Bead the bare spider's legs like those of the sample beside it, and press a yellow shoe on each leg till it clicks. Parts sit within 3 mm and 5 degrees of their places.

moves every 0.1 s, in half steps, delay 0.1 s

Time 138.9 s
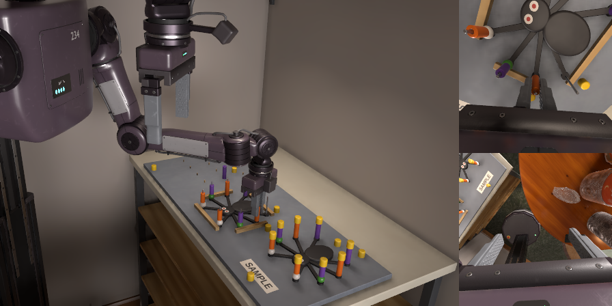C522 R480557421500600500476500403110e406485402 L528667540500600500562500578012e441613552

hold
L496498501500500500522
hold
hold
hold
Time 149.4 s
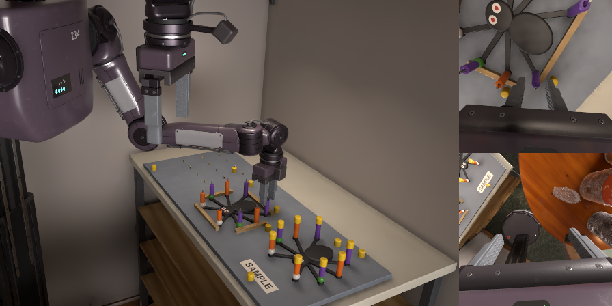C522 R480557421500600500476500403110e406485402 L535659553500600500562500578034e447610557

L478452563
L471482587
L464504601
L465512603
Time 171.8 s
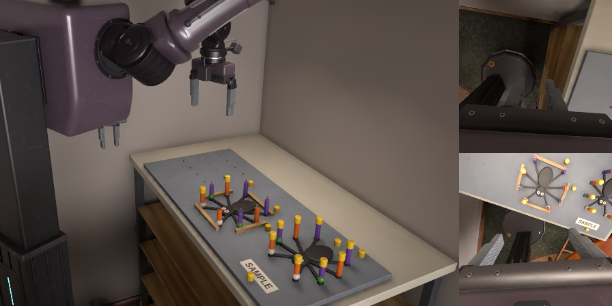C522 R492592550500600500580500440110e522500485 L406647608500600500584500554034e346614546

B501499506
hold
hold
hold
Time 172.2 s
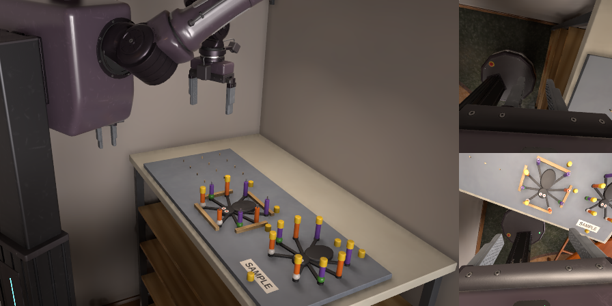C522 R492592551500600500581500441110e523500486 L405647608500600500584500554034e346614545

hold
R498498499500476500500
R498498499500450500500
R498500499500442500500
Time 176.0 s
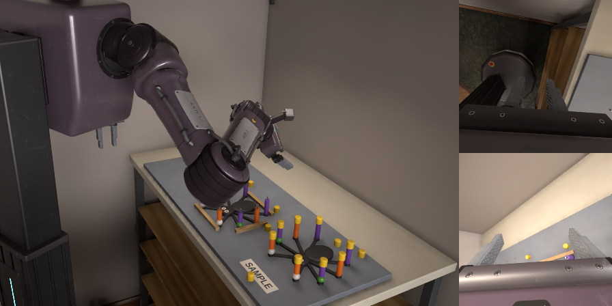C522 R545622552555563555520553418110e497584435 L406647608500600500584500554034e346614546

R485524461488532509500e455546517
R479522464486526511500e461540519
R477518471488522511500e468532520
R476514475490518511500e474526519
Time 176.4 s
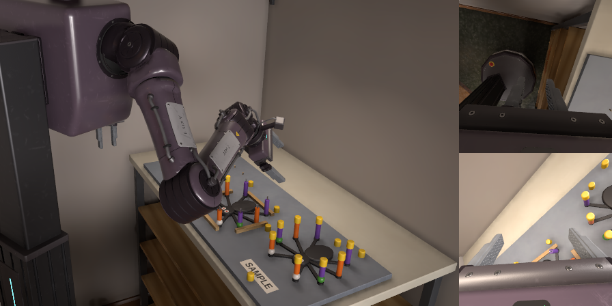C522 R541628543561573532493545411110e484597439 L405647608500600500584500554034e346614546

R475512479491516512500e479522517
R478508485492512510500e485518516
R483506490496508507500
R488504493497504505500
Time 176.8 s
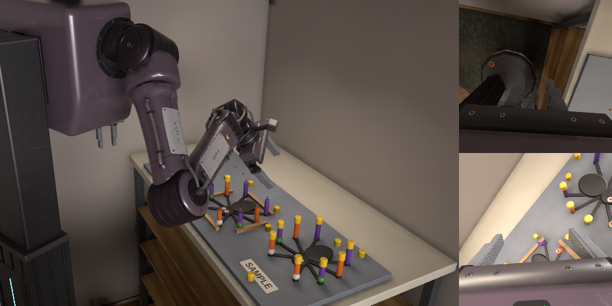C522 R537631539558579521480538410110e480600442 L405647608500600500584500554034e346614546

hold
hold
R503506495499506506460
R508514490498514517460
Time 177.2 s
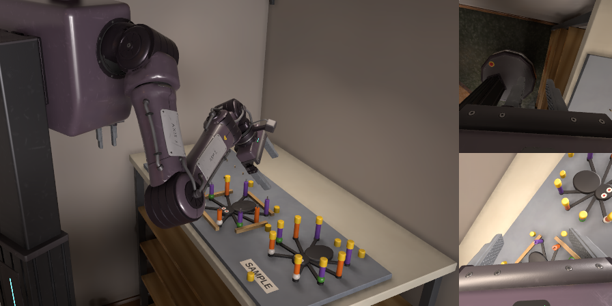C522 R536631539557580519478537410110e479601442 L405647608500600500584500554034e346614546

R508518490499516521460
R506520490499518523500
R507520488498520525500
R509522486498520525460
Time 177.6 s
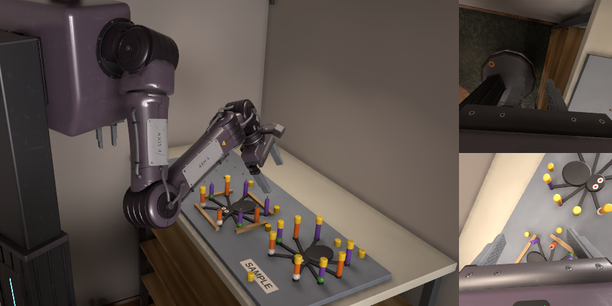C522 R538635537546588513463532413096e465612457 L405647608500600500584500554034e346614546

R509522486498520527460
R509522488498522527467
R507520488496522528500
R507520488496520526500
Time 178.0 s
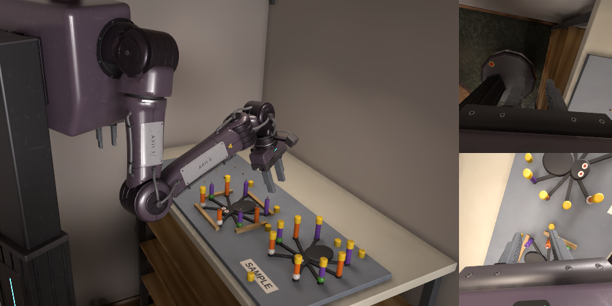C522 R540641534528596506444521420038e461617474 L405647608500600500584500554034e346614546

R507518488498518525500
R507518488499518523500
R506516490499518521500
R504512493498514519500
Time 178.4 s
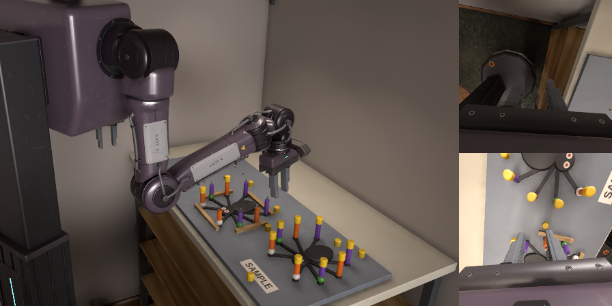C522 R542646532507600501429506430034e465618487 L405647608500600500584500554034e346614545

R503506495498508511500
hold
hold
R498498499500500500500
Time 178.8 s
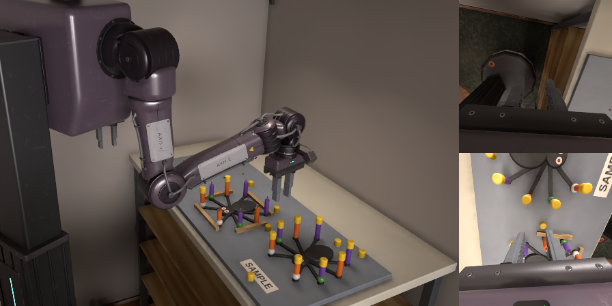C522 R543647531500600500425500434034e467618489 L406647608500600500584500554034e346614545

R496502499
R482522502
R466546504
R464566504
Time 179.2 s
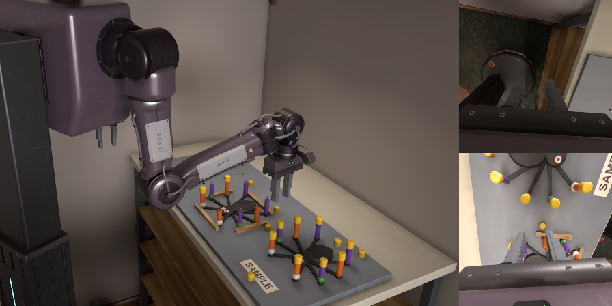C522 R541649532500600500425500434034e465618488 L405647608500600500584500554034e346614545

R474572504
R486564501
R494548499
R498524499
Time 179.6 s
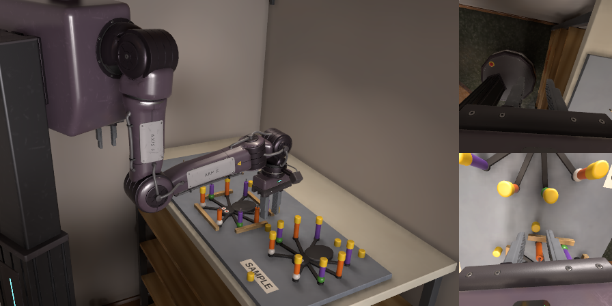C522 R536664532500600499425500434034e460618485 L405647608500600500584500554034e346614546

R500506498
hold
hold
R498516499
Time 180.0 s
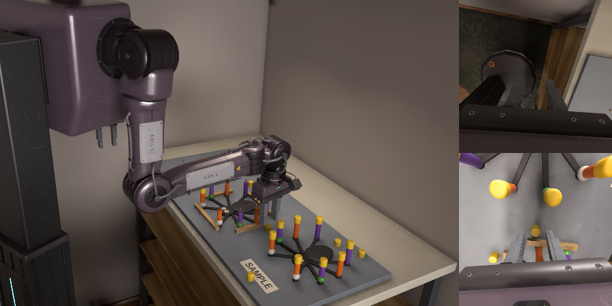C522 R536667532500600500425500434034e459618484 L405647608500600500584500554034e346614546

R498532499
R498530499
R500518498
R500508498
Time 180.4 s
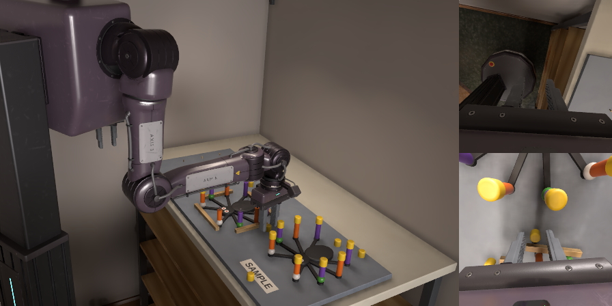C522 R535673532500600500425500434034e459618484 L405647608500600500584500554034e346614545

hold
hold
R498498500502500500466
hold
hold
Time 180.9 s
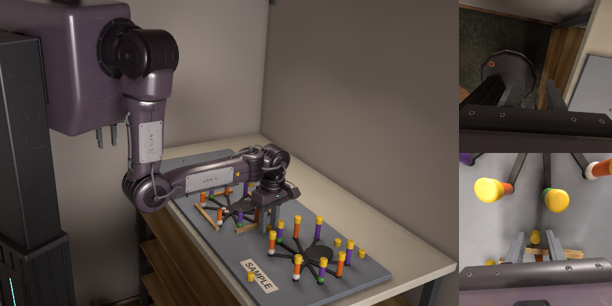C522 R535673533500600500425500434034e458618485 L405647608500600500584500554034e346614545

hold
hold
hold
hold
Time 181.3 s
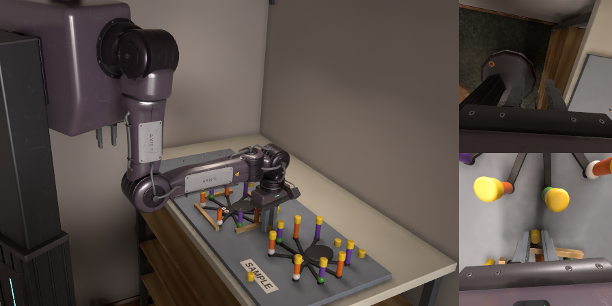C522 R535673532500600500425500434017e458618485 L405647608500600500584500554034e346614545

hold
R498482499
R496452499
R484428500
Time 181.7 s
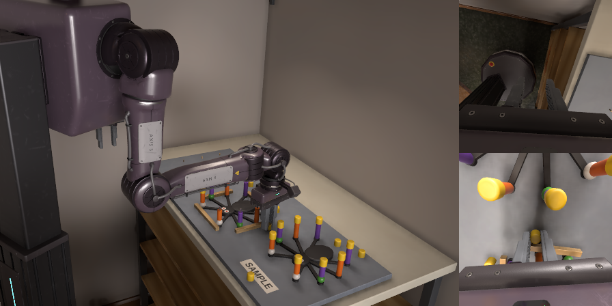C522 R535669532500600501425501434016e458618484 L405647608500600500584500554034e346614546

R461416501e486498491
R437426505e473496482
R419454505e464494467
R421484506e465494465
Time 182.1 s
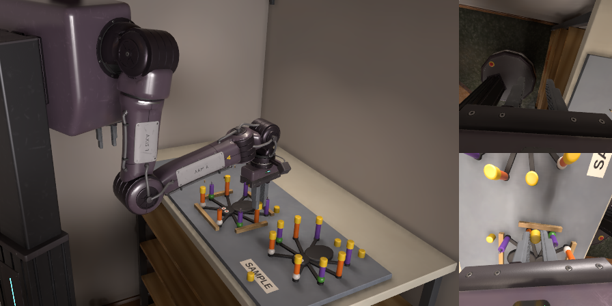C522 R526655533501600501425501434016e454617482 L405647608500600500584500554034e346614545

R441502504e475494471
R467508502e486494483
R488508501e495498495
Re499500502
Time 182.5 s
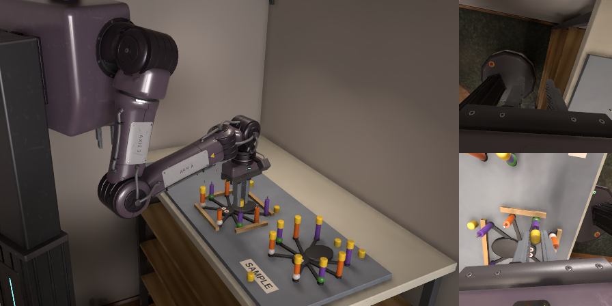C522 R515655534500600500425500434016e448616475 L405647608500600500584500554034e346614546

hold
hold
hold
R501504496
R503510493
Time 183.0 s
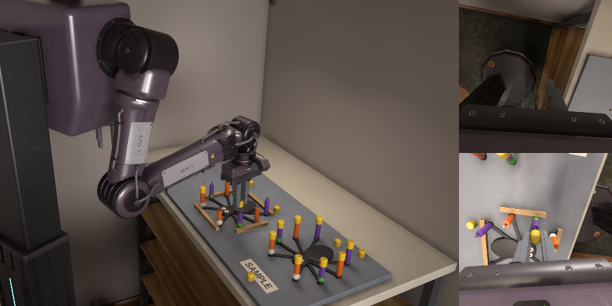C522 R515655534500600500425500434016e448616475 L405647608500600500584500554034e346614546

R503514493
R503514493
R501512496
R498512499
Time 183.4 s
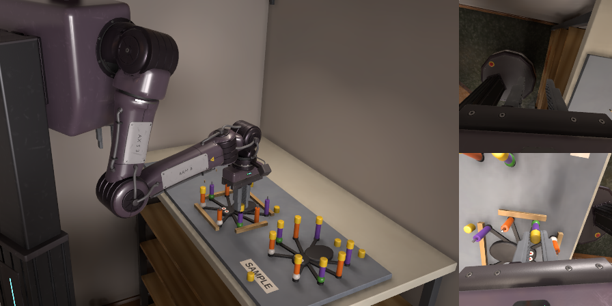C522 R515658533500600501425500434016e447616475 L405647608500600500584500554034e346614546

R498508500
hold
hold
R500500498500500500518
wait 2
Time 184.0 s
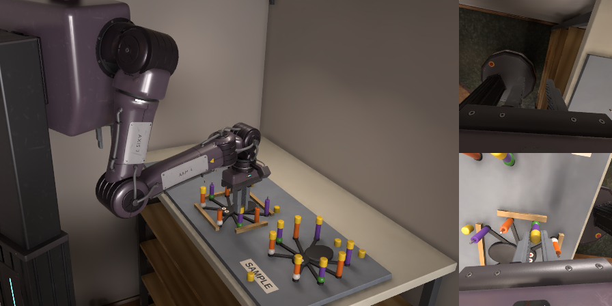C522 R515659533500600500425500434016e447616474 L405647608500600500584500554034e346614546

hold
hold
hold
R500494498
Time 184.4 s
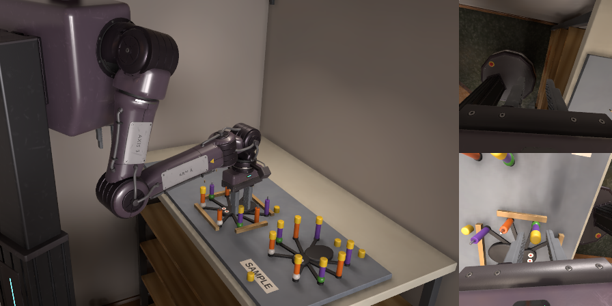C522 R515660533500600500425500434034e447616474 L405647608500600500584500554034e346614546

R505474497
R515454494
R542454488
R570470482
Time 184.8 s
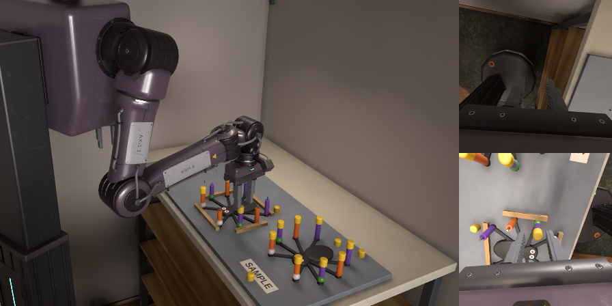C522 R518653533500600500425501434034e448616476 L405647608500600500584500554034e346614546

R588488479
R595500476
R596506473
R594506474
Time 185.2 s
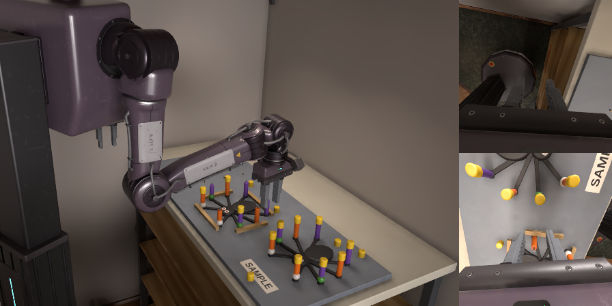C522 R538651528500600500425500434034e459618485 L405647608500600500584500554034e346614546

R594504474
R595504476
R595504476
R595504476
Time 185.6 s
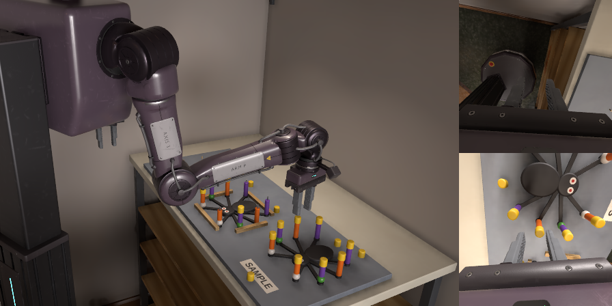C522 R561653522499600500425500434034e478616493 L405647608500600500584500554034e346614545

R593510476
R585520478
R562540483
R535554490
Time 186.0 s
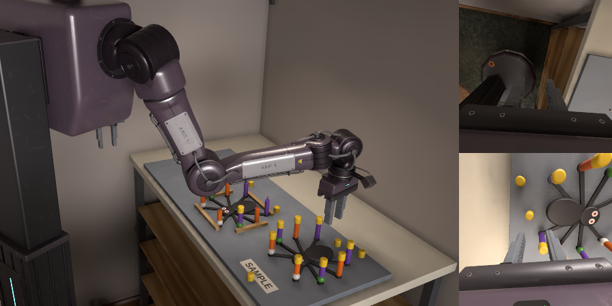C522 R580658518499600501425500434034e492610495 L406647608500600500584500554034e346614545

R513552495
R501540498
R496522501
hold
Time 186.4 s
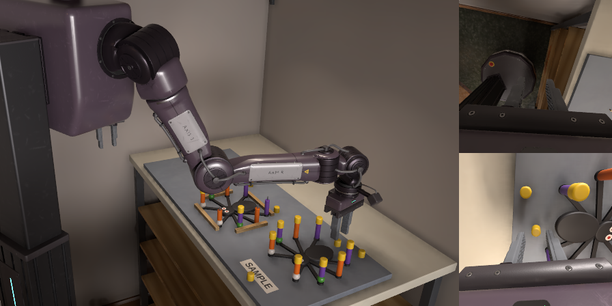C522 R582668517500600500425500434034e494610495 L406647608500600500584500554034e346614545

hold
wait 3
R496498501
hold
hold
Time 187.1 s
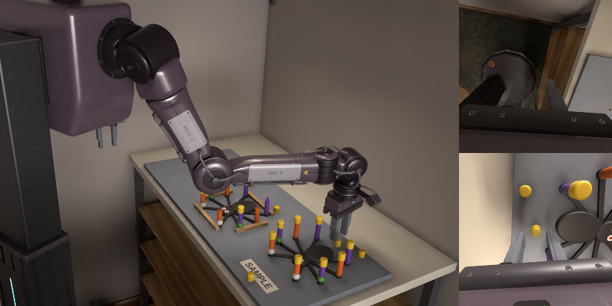C522 R582668517500600500425500434034e494610495 L406647608500600500584500554034e346614545

hold
R497512497
R497526497
R497526497
R500516498
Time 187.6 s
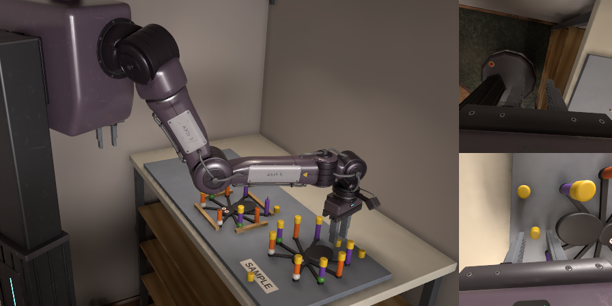C522 R582672517500600500425500434034e494610495 L406647608500600500584500554034e346614545

hold
R498500500
hold
hold
R498498500500500500466
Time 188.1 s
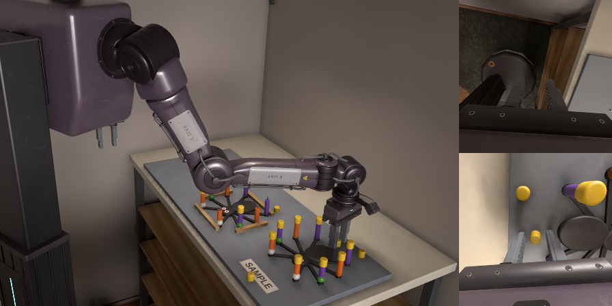C522 R582673517500600500425500434034e494610495 L406647608500600500584500554034e346614545

hold
R498496499
hold
hold
hold
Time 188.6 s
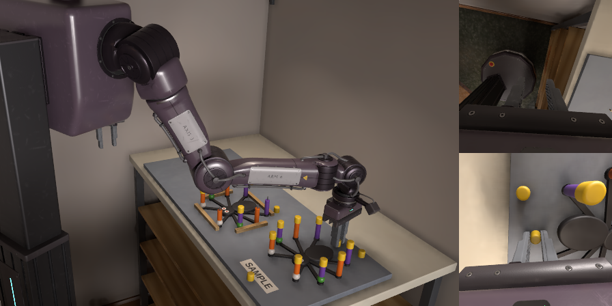C522 R582673517500600500425500434016e494610495 L406647608500600500584500554034e346614545

R498494500
R498470500
R496440501
R489418505
R477410514
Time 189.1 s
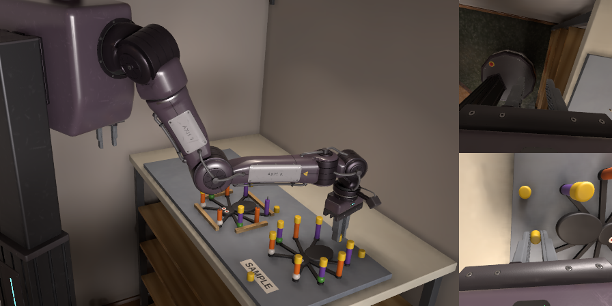C522 R582665517500600500425501434016e493610495 L406647608500600500584500554034e346614545

R458426530
R439450545
R425476557
R418492562e450516506
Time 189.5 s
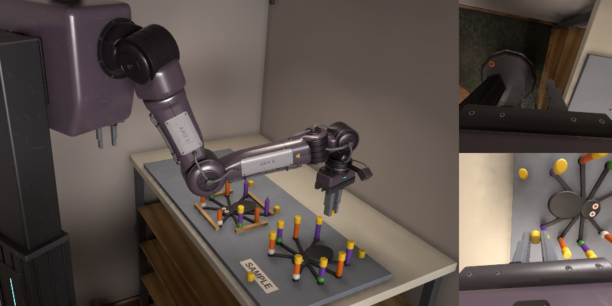C522 R573652523500600500425501434016e488612495 L406647608500600500584500554034e346614545

R414500563e449514504
R416502563e454512498
R416504563e462510497
R416504563e466508496
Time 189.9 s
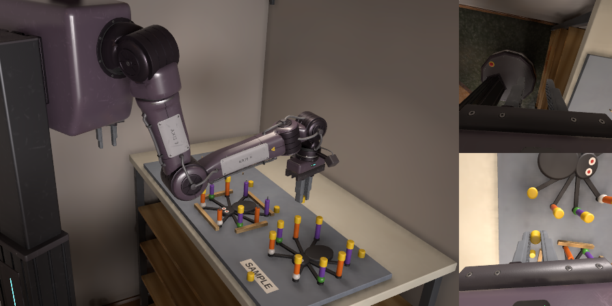C522 R556651537501600500425500434016e478615495 L405647608500600500584500554034e346613545

R423506557e472506496
R433508549e479504497
R451512536e485502499
R469514524
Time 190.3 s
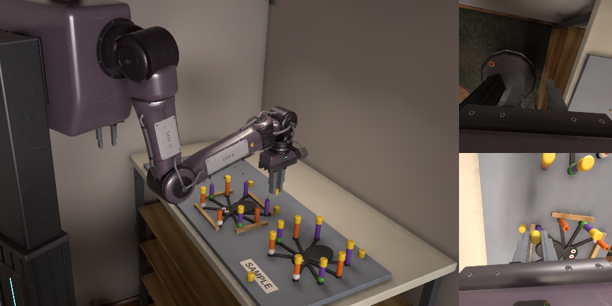C522 R539652550500600500425500434016e471617493 L405647608500600500584500554034e346614545

R484510512
R494506501
hold
hold
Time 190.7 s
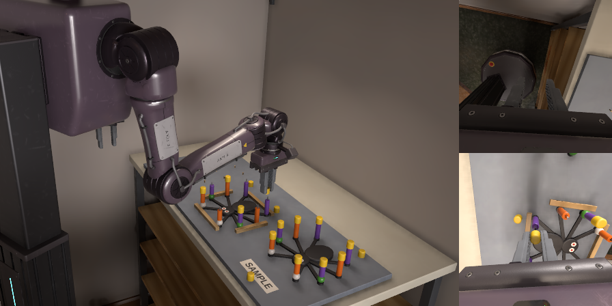C522 R535655554500600500425500434016e469617493 L405647608500600500584500554034e346614545

hold
hold
hold
R501500498
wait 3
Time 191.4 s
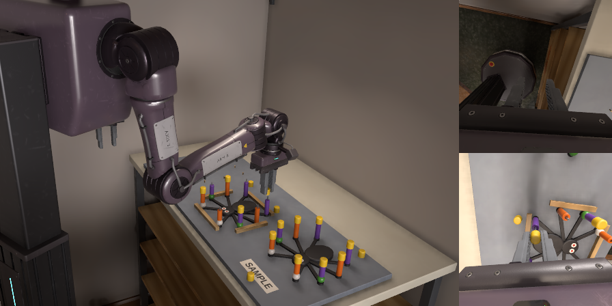C522 R535655553500600500425500434016e469617493 L405647608500600500584500554034e346614545

R501502494
R504508491
R504512491
R504512493
R501512498
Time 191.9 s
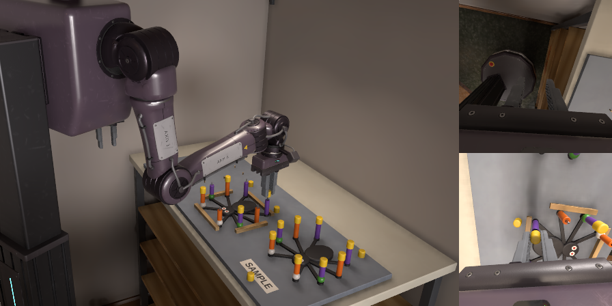C522 R536657552500600500425500434016e469617493 L405647608500600500584500554034e346614545

R498512499
R496508499
hold
hold
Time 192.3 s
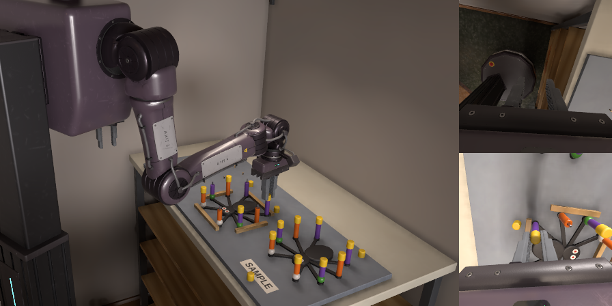C522 R536659552500600500425500434016e469617492 L405647608500600500584500554034e346614545

R498500499500500500518
hold
hold
hold
R500498500
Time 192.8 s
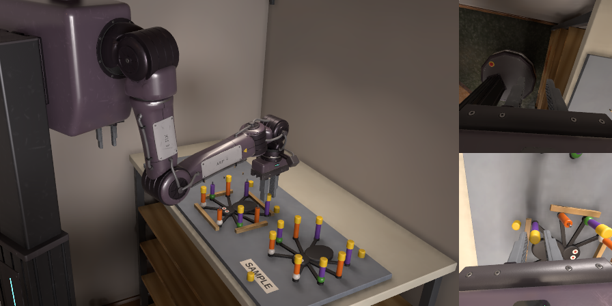C522 R536660552500600500425500434034e469617492 L405647608500600500584500554034e346614545

hold
R505484495
R512462489
R529456475
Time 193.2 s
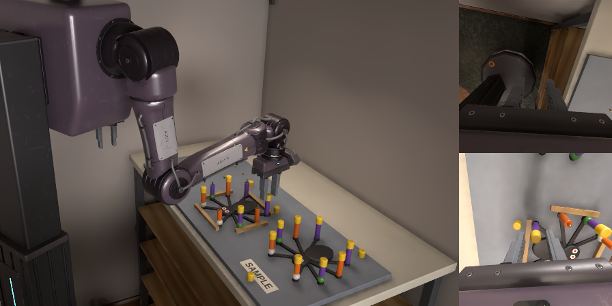C522 R537657552500600500425500434034e469617492 L405647608500600500584500554034e346614545

R553472455
R573488442
R579500436
R581504436
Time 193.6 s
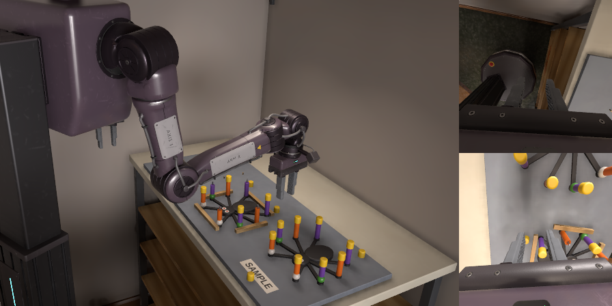C522 R552652540500600500425500434034e475616494 L405647608500600500584500554034e346614545

R579504434
R579504434
R579504434
R581504436
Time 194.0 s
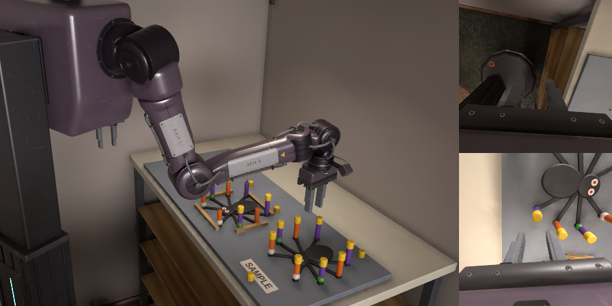C522 R567654527500600500425500434034e482614495 L405647608500600500584500554034e346614545

R581504436
R579506436
R577508435
R567522443
